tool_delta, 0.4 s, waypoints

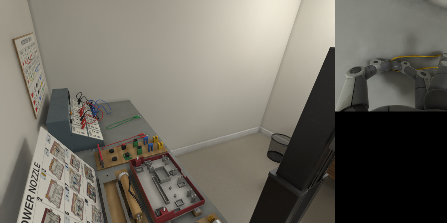R 43 603 -85, -32 94 -14, -60 -9 80, 0, tips 0 -12 158, 30 125 157, 0 8 161, -30 124 157. Base. Camera 609, 3 43 90, 100 -6 0

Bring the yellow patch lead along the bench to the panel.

R507503481500500500500t500506500i500501500m500495499r500500500 B500500500
